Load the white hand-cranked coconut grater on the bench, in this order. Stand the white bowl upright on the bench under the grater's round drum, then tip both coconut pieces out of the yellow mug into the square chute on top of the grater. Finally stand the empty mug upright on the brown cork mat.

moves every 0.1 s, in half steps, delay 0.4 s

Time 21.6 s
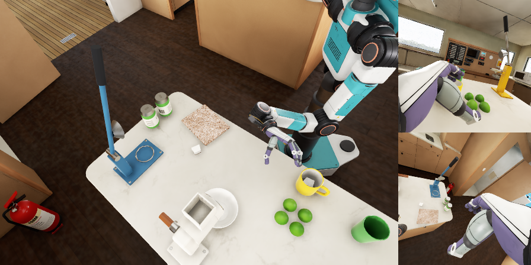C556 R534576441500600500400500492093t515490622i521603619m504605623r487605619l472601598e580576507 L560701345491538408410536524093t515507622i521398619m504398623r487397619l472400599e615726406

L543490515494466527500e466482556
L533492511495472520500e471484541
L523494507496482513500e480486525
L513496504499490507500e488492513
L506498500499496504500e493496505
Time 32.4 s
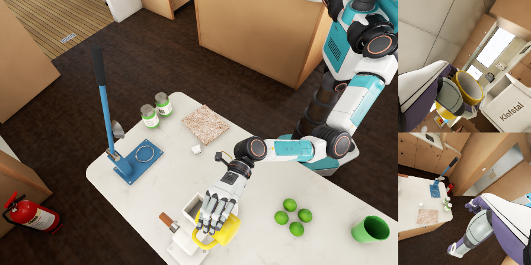C556 R534576441500600500400500492093t515490622i521603619m504605623r487605619l472601598e580576507 L493657284472554421547580538069t515495623i521408622m504413623r488412620l472401600e593680352

L496498507488502486500
L496496507489500485500
L495498506489500485500i500513501r499501500l500501501
L495498506488500486500
L495498506488500486500
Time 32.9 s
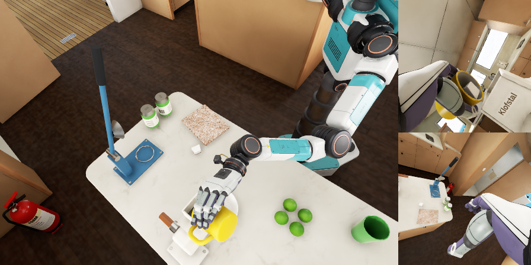C556 R534576441500600500400500492093t515490622i521603619m504605623r487605619l472601598e580576507 L492656285479546414559577527069t515494623i521408622m504413623r488412620l472402600e593679351

L495496506486500485500
L495496506485500484500t501470495i500514502m501503500r500503500l500501501
L493496507486500485500
L495496506488500486500
L497496506491500489500
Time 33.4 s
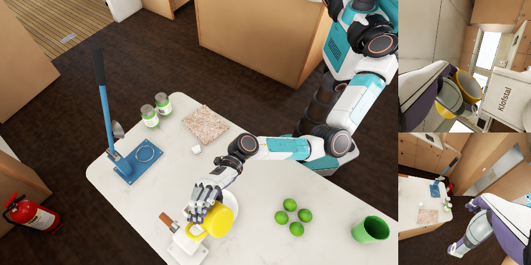C556 R534576441500600500400500492093t515490622i521603619m504605623r487605619l472601598e580576507 L490656286485539409568571519068t515493623i521408622m504412623r487411620l472403601e592678351

L500496503494500492500m500502500r500503500l500501501
hold
hold
hold
L503496500504500504500l500501501
